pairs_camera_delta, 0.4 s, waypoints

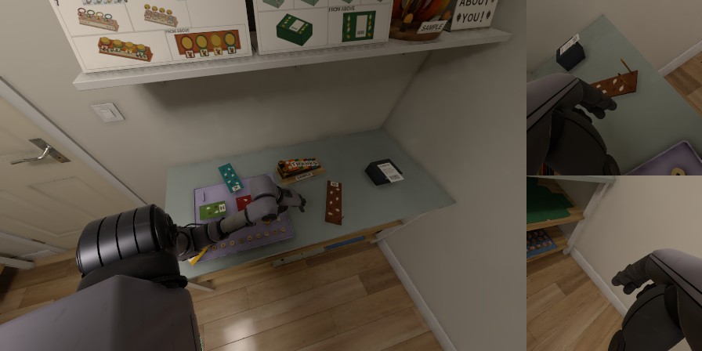R 352 583 383, 0 60 80, 84 -44 33, 96, tips 15 -12 123, 26 105 124, 5 106 125, -16 106 122, -40 102 103. L 101 146 707, 0 59 80, -96 22 -16, 96, tips 15 12 123, 26 -105 124, 5 -106 125, -16 -106 122, -40 -102 103. Base. Head 65 54. Camera 802, 0 -59 -80

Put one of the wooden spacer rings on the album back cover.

R: position x=+0 y=-1 z=+0 rotation rx=+0.2 ry=+0.1 rz=+0.0 thumb thumb_x=+0 thumb_y=+0 thumb_z=+0 | L: position x=+1 y=-1 z=+1 rotation rx=+0.1 ry=+0.0 rz=+0.0 index index_x=+0 index_y=+0 index_z=+0 middle middle_x=+0 middle_y=+0 middle_z=+0 | base forward=-31 left=-57 turn_left=+4.8
